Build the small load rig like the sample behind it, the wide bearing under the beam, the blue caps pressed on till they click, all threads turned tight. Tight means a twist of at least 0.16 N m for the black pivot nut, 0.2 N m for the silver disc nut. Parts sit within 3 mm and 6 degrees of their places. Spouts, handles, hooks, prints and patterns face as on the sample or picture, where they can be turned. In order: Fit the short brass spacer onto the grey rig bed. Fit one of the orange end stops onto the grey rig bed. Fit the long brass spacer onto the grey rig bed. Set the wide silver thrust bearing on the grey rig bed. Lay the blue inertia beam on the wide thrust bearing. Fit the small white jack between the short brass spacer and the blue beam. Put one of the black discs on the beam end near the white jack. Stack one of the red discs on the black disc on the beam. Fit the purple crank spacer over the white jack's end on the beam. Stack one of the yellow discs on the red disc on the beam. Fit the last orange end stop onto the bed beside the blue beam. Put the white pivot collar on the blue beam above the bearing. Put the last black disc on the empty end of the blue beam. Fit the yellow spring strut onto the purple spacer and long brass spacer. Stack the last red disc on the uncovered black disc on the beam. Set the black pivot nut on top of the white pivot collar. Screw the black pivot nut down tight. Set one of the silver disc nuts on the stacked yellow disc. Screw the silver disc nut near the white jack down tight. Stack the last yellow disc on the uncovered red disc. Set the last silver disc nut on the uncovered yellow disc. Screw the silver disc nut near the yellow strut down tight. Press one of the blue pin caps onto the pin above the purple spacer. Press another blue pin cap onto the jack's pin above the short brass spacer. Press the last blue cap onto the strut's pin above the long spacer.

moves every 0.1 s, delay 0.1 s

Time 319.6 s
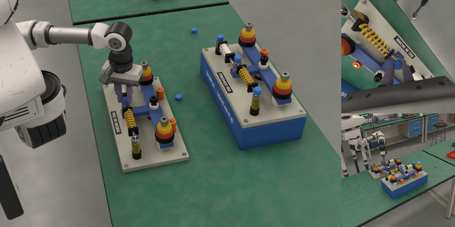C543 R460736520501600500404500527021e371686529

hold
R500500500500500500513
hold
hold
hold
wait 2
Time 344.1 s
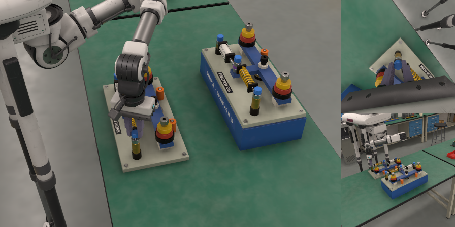C543 R471734481500600500404500527021e483665570

R500504500
R500503500
R500503500
hold
R500504500
hold
R500505500
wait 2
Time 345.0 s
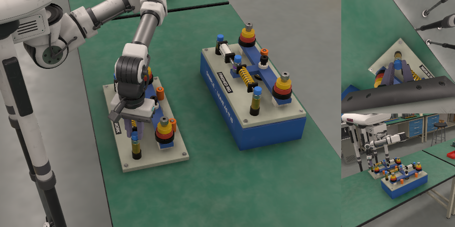C543 R471735481500600500404500527021e483666570

R499505500
R499506500
hold
hold
R499505500
R499503500
R499501500
R499499500
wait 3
R499499500500500500513
hold
hold
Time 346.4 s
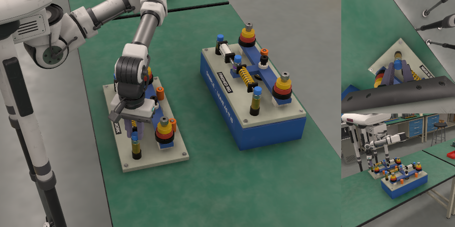C543 R471735481501600500404500527021e483665570

hold
hold
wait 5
R501500499
hold
hold
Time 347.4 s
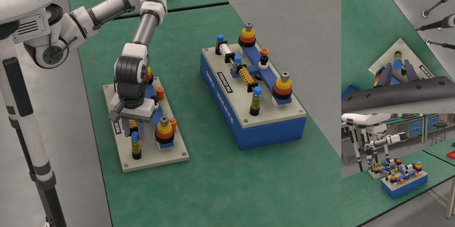C543 R471735481500600500404500527034e483665570

hold
R500497500
R500492500
R500482500
R500473500500500500526
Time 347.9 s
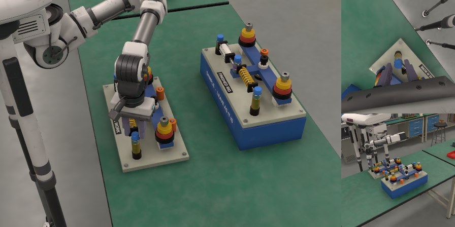C543 R471733481500600500404500527034e483665570

R500463500e494488501
R500457500e500501500
R500454500e501501498
R500457500e499494497
R500466500
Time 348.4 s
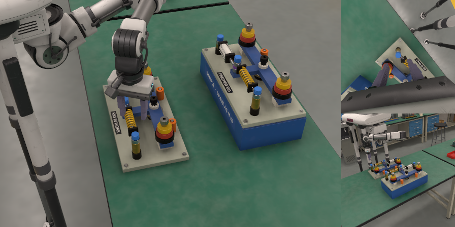C543 R471713481500600500404500527056e481662570

R500477500
R500489500
R500497500
hold
hold
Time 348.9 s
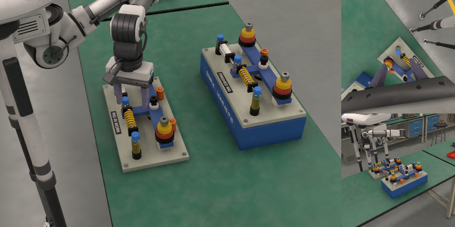C543 R471705481500600500404500527060e480658570

hold
hold
hold
hold
hold
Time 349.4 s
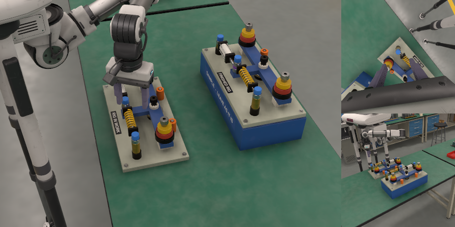C543 R471705481500600500404500527060e480658569

hold
hold
hold
hold
hold
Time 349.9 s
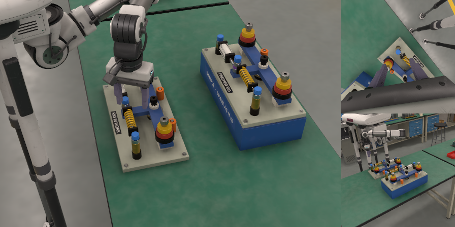C543 R471705481500600500404500527060e480658569

done
